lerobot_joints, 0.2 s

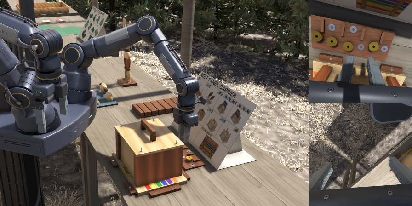R joints -15 -17 -28 115 -28 76 -7, 269 -372 1141, 0 0 -100, 0 100 0, 110. L joints 1 65 20 73 -46 58 -95, 571 96 883, -1 0 -100, 73 -69 -1, 25. Torso joints 592. Base. Camera 800 -1221 1629, -24 88 -41, 96 27 2
{"right_j1.pos": -14.7, "right_j2.pos": -16.7, "right_j3.pos": -28.2, "right_j4.pos": 115.4, "right_j5.pos": -28.2, "right_j6.pos": 76.4, "right_j7.pos": -6.7, "right_grip.pos": 100, "left_j1.pos": 1.5, "left_j2.pos": 64.6, "left_j3.pos": 19.6, "left_j4.pos": 72.8, "left_j5.pos": -46.0, "left_j6.pos": 57.7, "left_j7.pos": -95.3, "left_grip.pos": 23, "t1.pos": 591.6, "forward.pos": 0.0, "left.pos": 0.0, "turn_left.pos": 0.0}

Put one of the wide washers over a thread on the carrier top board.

{"right_j1.pos": -14.7, "right_j2.pos": -16.7, "right_j3.pos": -28.2, "right_j4.pos": 115.4, "right_j5.pos": -28.2, "right_j6.pos": 76.4, "right_j7.pos": -6.7, "right_grip.pos": 100, "left_j1.pos": 2.1, "left_j2.pos": 68.4, "left_j3.pos": 18.1, "left_j4.pos": 71.9, "left_j5.pos": -47.7, "left_j6.pos": 54.2, "left_j7.pos": -95.7, "left_grip.pos": 23, "t1.pos": 591.7, "forward.pos": 0.0, "left.pos": 0.1, "turn_left.pos": 0.0}
